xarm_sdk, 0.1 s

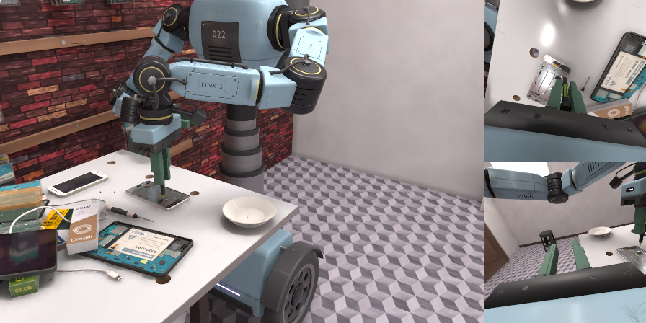R 325 69 119, -5 100 1, 100 5 -1, 28. L 534 181 75, -1 0 -100, 96 29 -1, 14. Camera 1041 752 427, -75 -54 -39, -58 81 0
right.set_servo_cartesian([324.5, 69.4, 118.5, -52.4, -89.4, -34.8])
right.set_gripper_position(217)
left.set_servo_cartesian([534.1, 181.4, 75.3, -179.6, 0.1, 106.6])
left.set_gripper_position(110)

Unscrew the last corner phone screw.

right.set_servo_cartesian([324.8, 69.5, 118.6, -47.8, -89.4, -39.3])
left.set_servo_cartesian([533.1, 180.3, 73.3, -179.8, -0.3, 130.1])
left.set_gripper_position(0)
